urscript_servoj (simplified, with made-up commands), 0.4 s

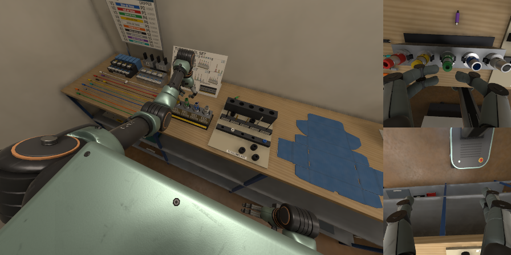R joints -36 10 135 8 -98 -83, 226 -258 47, 1 0 -100, 1 100 0, 126, tips 0 -75 146, 12 74 147, -12 74 147. L joints 50 7 57 3 -107 85, 645 303 185, 0 3 -100, -1 -100 -3, 28, tips 0 23 130, 12 -22 131, -12 -22 131. Torso joints 869. Base. Head 24 57. Camera 117 29 737, 50 23 -84, 41 -91 0
right: servoj([-0.6321, 0.1761, 2.3556, 0.1426, -1.7041, -1.4403])
right: rq_move(0)
right: set_thumb([0.000, -0.075, 0.146])
right: set_index([0.012, 0.074, 0.147])
right: set_middle([-0.012, 0.074, 0.147])
left: servoj([0.8729, 0.1152, 0.9922, 0.0506, -1.8651, 1.4919])
left: rq_move(199)
left: set_thumb([0.000, 0.023, 0.130])
left: set_index([0.012, -0.022, 0.131])
left: set_middle([-0.012, -0.022, 0.131])
set_torso([0.869])
set_base([0.000, 0.000, 0.0000])
set_head([0.4246, 0.9891])

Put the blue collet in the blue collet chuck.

right: servoj([-0.6330, 0.1966, 2.3529, 0.1612, -1.6981, -1.4259])
left: servoj([0.8730, 0.1097, 0.9952, 0.0446, -1.8690, 1.4944])
left: set_index([0.012, -0.022, 0.130])
set_base([0.000, -0.005, -0.0162])
set_head([0.4231, 0.9891])
